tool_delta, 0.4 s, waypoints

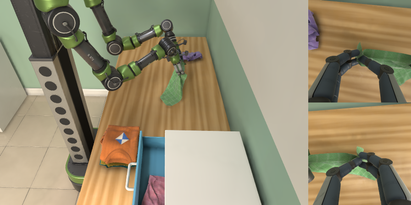R 154 830 1177, 40 91 -7, -5 -6 -100, 0, tips 0 -3 141, 12 7 145, -12 2 143. L 161 838 1318, 40 91 5, -1 6 -100, 0, tips 0 5 142, 12 -8 145, -12 -6 144. Base. Camera 1765, -1 67 74, 100 1 0

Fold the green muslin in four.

R525534451500519495500t500512493i500486494m500492496 L525528441500518505500t500487493i500515493m500512494 B500500500
